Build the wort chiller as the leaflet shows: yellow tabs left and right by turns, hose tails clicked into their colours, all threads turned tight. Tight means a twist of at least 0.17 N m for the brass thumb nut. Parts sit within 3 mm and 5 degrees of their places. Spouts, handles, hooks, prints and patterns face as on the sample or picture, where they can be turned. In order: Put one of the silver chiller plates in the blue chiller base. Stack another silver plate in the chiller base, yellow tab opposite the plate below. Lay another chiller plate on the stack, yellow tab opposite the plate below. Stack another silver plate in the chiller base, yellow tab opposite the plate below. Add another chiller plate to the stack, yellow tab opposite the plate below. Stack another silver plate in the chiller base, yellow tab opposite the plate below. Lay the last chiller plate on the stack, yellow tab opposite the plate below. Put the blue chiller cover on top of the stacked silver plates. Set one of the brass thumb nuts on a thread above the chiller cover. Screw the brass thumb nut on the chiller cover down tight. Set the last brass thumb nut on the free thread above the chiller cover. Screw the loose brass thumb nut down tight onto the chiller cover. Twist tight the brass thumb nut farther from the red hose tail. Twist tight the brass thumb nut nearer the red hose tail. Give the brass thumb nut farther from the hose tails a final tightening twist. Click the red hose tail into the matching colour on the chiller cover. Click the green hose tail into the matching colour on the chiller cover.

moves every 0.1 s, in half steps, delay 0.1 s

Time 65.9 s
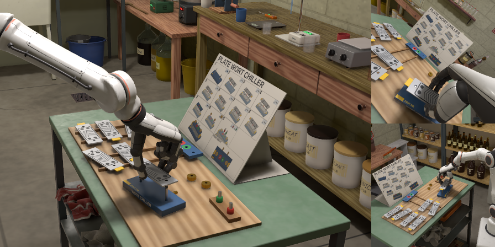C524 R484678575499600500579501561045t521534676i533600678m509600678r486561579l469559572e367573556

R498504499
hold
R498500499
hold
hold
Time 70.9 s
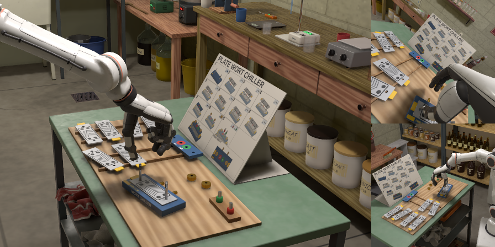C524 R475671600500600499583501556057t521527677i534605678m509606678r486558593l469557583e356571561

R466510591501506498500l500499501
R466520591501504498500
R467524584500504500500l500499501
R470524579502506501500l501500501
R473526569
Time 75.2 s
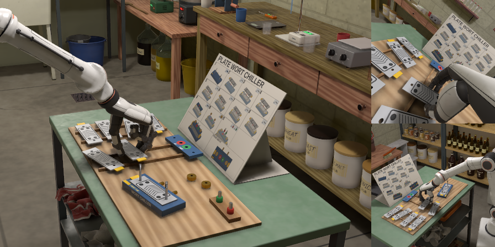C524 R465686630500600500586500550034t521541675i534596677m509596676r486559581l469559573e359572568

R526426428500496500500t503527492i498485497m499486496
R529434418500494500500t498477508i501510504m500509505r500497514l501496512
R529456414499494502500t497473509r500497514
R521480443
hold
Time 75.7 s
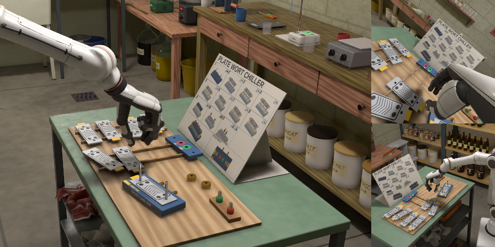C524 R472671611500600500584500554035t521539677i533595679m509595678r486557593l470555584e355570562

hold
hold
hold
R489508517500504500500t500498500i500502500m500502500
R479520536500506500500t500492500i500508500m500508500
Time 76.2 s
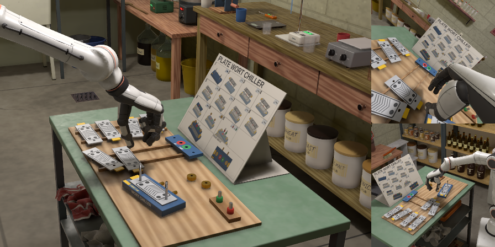C524 R471672612500600500585500553036t521538677i533595679m509595678r486557594l470555584e355570563

R471530555500510500500t500489500i500510500m500510500
R467532564500512500500m500508500
R467532564501510498500
R471530555501510498500
R476526542500508500500
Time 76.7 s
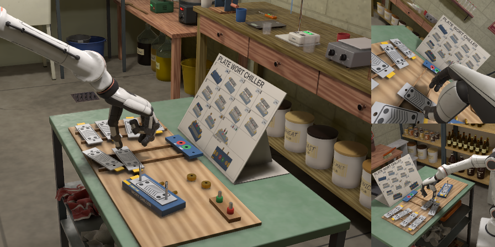C524 R463682629500600500590500544057t521527677i533605679m509606678r486557594l470555584e355571566

R481524533500506500500
R491518518
R495514504
hold
hold
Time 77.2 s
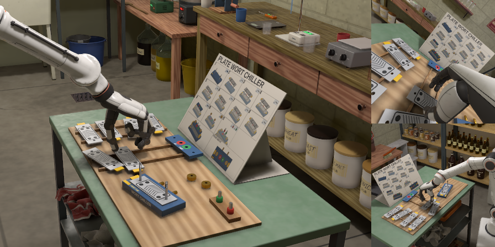C524 R461686633500600500591500542057t521527677i533605679m509606678r486557594l470555584e356571569

hold
hold
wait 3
R502512501
R504526502
R504528502
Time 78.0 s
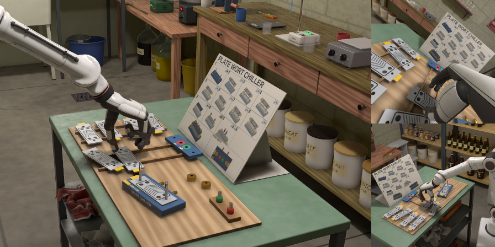C524 R462688633500600500591500542057t521527677i533605679m509606678r486557594l470555584e358572570

R502518501
R498514499
R499512497
R499512497
R499512497t501501500
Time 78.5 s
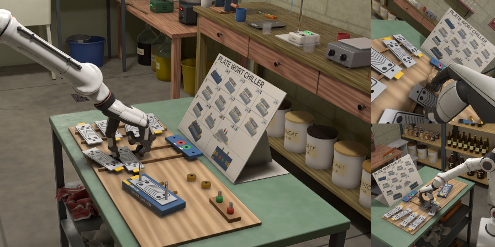C524 R462693633500600500591500542058t521526677i533605679m509606678r486557594l470555584e360573571

R498510499
hold
hold
Rt500505500i500494500m500495500
hold
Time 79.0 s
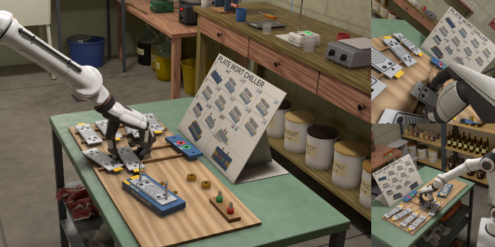C524 R462694633500600500591500542055t522528677i533604679m509605678r486557594l470555584e361573571

Rt500505500i500493500m500495500
Rt499500500i500498500m500499500
Rt500508499i500494499m500496499r500500499l501501499
Rt501518496i499490497m500493497r500500496l501501496
Rt502525494i499487496m500490496
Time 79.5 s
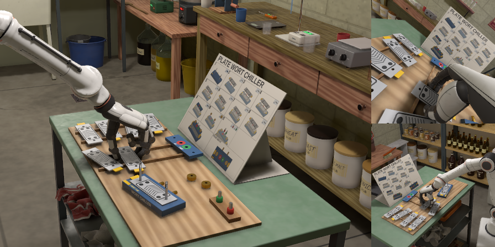C524 R462694633500600500591500542047t521532677i534600678m509600678r486557592l470556583e361573571

Rr500500496l501501496
Ri499486497m499489497r500500496l501501497
Rr500501496l501501497
Rr500501496l500501497
Rt503523494r500501496l500500497
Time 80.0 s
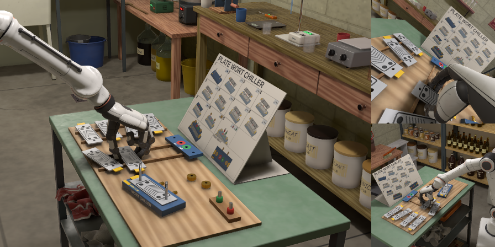C524 R462694633500600500591500542045t521533676i534599678m509599677r486558586l470558577e361573571

Rr500501496l500501497
R499488497t504531492i498483496m500486496r500501496l500501497
R500466496t504533491i497482496m500485495
R507444483500498500500r499502498l500501498
R514430460500496500500
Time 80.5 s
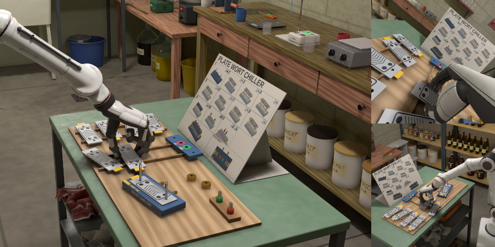C524 R462690633500600500590500543045t521533676i534599678m509599677r486559581l469559573e358572569

R520428440500494500500
R524430431502492501500
R526444423502490501500
R529458414500490500500
R532474408499490502500
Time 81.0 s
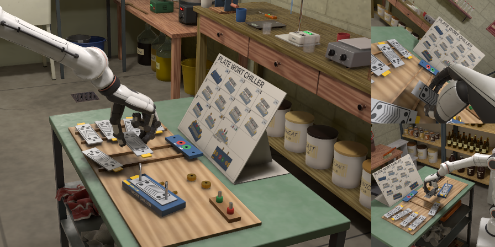C524 R470672612501600501587499550045t521533676i533599678m509599677r486560580l469559572e352570562

R533486407499488502500
R534494405498488499500
R533496407498490499500
R528498415498492499500
R524502427500492500500
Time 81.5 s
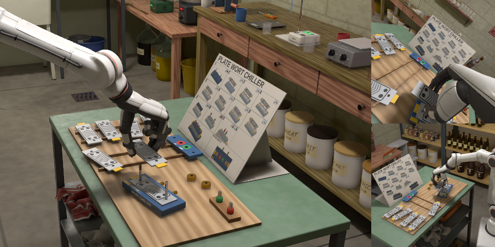C524 R478670590500600501582499557045t521533676i533599678m509599677r486560580l469559572e358571558

R518508444500492500500
R511516461
R507520479
R502518492
R498512499
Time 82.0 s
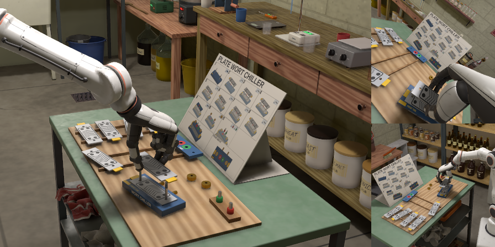C524 R482674578500600501579499561045t521533676i533599678m509599677r486560580l469559572e363572556

R497502501498500499500
R497498501
hold
hold
hold
hold
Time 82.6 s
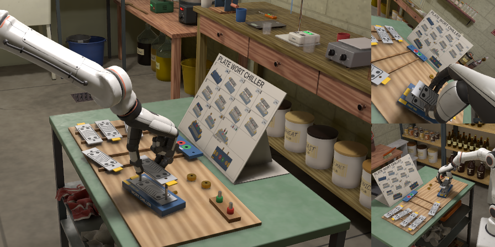C524 R482675578500600500579500561045t521533676i533599678m509599677r486560580l469559572e363572556

hold
R497500501500498500500
R499502502500494500500
R499504502500494500500t505534490r500501499
R498506499
R498508499
R497508501
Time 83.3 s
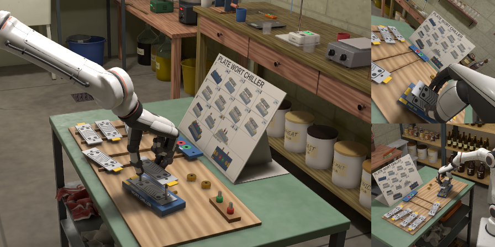C524 R482676578500600500577500564045t523533676i533600678m509599677r486561580l469559572e365573556

R497508501
R498506499
R498504499
hold
R497500501
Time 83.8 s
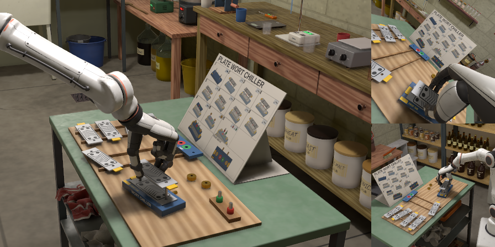C524 R482678578500600500577500564045t523533676i533600678m509599677r486561580l469559572e365573556

hold
Rt503533491i498481495
hold
hold
R498500499
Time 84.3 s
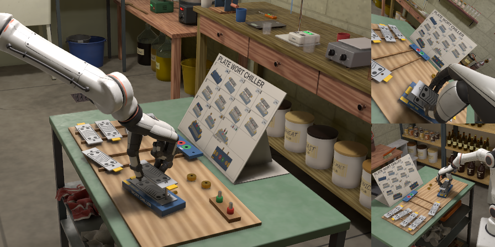C524 R482678578500600500577500564045t522533676i533599678m509599677r486561580l469559572e365573556

R499504497500498500500
R499508497
R501508498
R498508499
R498508499
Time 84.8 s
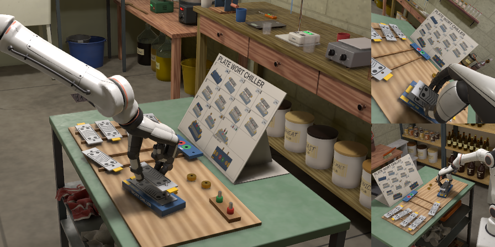C524 R482681578500600500577500564045t522533676i533599678m509599677r486561580l469559572e367573556

R498510499
R498510499
R498498499
hold
hold
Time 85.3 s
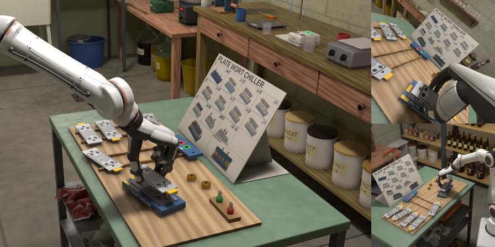C524 R482682578500600500577500564045t522533676i533599678m509599677r486561580l469559572e367574556

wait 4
R497502501
R497506501
R497510501
R498498499
R497498501
hold
hold
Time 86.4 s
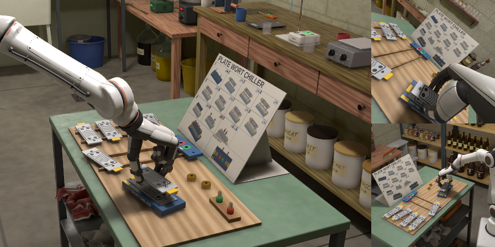C524 R482682578500600500577500564045t522533676i533599678m509599677r486561580l469559572e367574556

hold
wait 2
R497500501500498500500
R499504502
R500508500
R498510499t502533490m499486496
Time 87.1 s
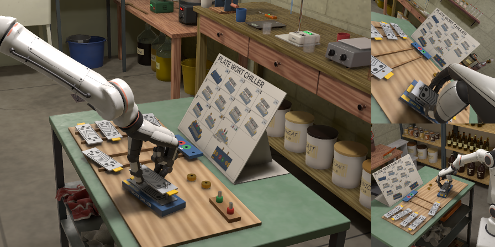C524 R482683578500600500576500565045t522533676i533599678m509598677r486561580l469559572e368574556

R498508499
R497508501
R497508501
R497508501
R498508499
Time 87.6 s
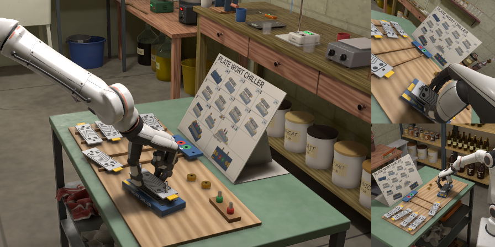C524 R482686578500600500576500565045t522533676i533599678m509599678r486561580l469559572e369574556

R498508499
R498508499
R498508499
R498506499
hold
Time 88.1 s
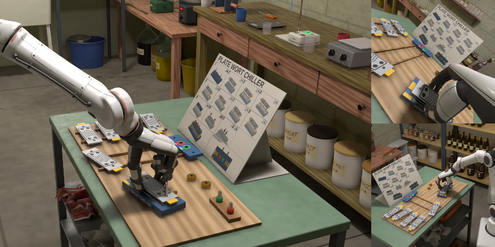C524 R482689578500600500576500565045t522533676i533599678m509599678r486561580l469559572e370575556

hold
Rt502530492i499483496m500487496
Rt501514497i499492498m500494498
Rt500499500i499500500m499500500
Ri499501500m500501500
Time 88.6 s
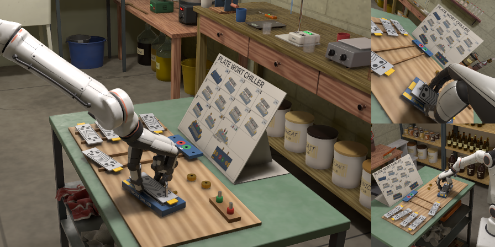C524 R482689578500600500576500565048t521531676i533600678m508600678r486561580l469559572e370575556

Rt500499500i500502500m500502500
Rt500499500i500502500m500502500
Rt500498500i500503500m500503500
Ri500502500
Rt500499500r500499502l500499502
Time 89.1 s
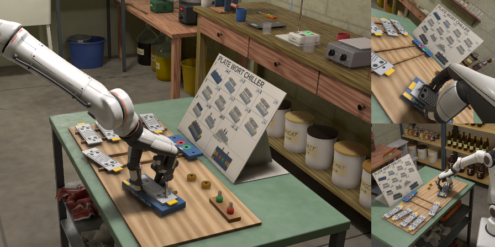C524 R482689578500600500576500565053t521529676i533604678m509603678r486561580l469559572e370575556

Rr500496505l501496504
Rr500497509l500498506
Ri500499500r500499506
Rt500501500r500500503l500501505
Rt500499500i501501500m500502500r500500503l500500504
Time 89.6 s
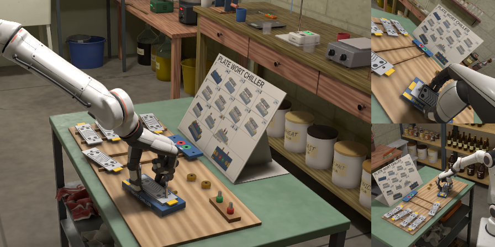C524 R482689578500600500576500565053t521529676i533603678m509604678r486558588l469557580e370575556

R497482501t500498500i501502500l501500502
R499458502r500500503l501500502
R498432504500504500500r500500503l501500502
R495414506500512500500r500500503
R487432511500524500500l500499501
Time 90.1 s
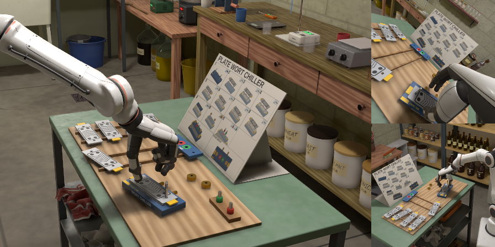C524 R481673579500600500580499560057t521527676i534605678m509605678r486557593l469557583e363572557

R484466519498536499500l500499501
R480492521497540501500
R483496520497538501500l501499501
R484498519498536499500
R484500519500534500500
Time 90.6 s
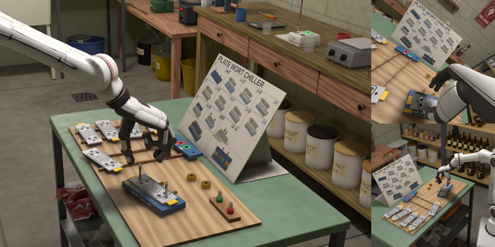C524 R477671584500600500595500531057t521527676i534605678m509606678r486557594l470555585e352570559

R484500519500534500500
R486500518498534499500
R484500519497534501500
R484498519499534502500
R484498519498536499500
